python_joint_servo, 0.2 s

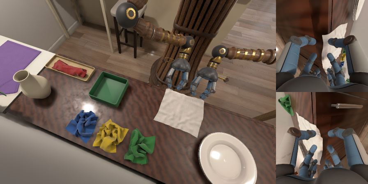R joints 22 72 -138 126 -1 -96 -10, 535 -29 3, 79 5 -61, -47 68 -56, 60, tips 0 -40 179, 39 0 179, 0 40 179, -39 0 179. L joints 71 53 -140 131 -22 -75 -52, 538 132 0, 79 -7 -60, 49 67 56, 60, tips 0 40 179, 40 0 179, 0 -40 179, -40 0 179. Torso joints 354. Base. Camera 1036 -112 745, -44 -15 -88, -35 93 2
right.servo_j([0.385, 1.263, -2.409, 2.197, -0.019, -1.675, -0.167])
right.gripper.move(0.060)
right.move_thumb(0.000, -0.040, 0.179)
right.move_index(0.039, 0.000, 0.179)
right.move_middle(0.000, 0.040, 0.179)
right.move_ring(-0.039, 0.000, 0.179)
left.servo_j([1.244, 0.920, -2.439, 2.279, -0.378, -1.307, -0.902])
left.gripper.move(0.060)
left.move_thumb(0.000, 0.040, 0.179)
left.move_index(0.040, 0.000, 0.179)
left.move_middle(0.000, -0.040, 0.179)
left.move_ring(-0.040, 0.000, 0.179)
torso.move(0.354)
base.move(0.000, 0.000, 0.000)

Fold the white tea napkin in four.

right.servo_j([0.383, 1.264, -2.403, 2.185, -0.014, -1.663, -0.170])
right.move_index(0.040, 0.000, 0.179)
left.servo_j([1.237, 0.917, -2.427, 2.271, -0.370, -1.303, -0.905])
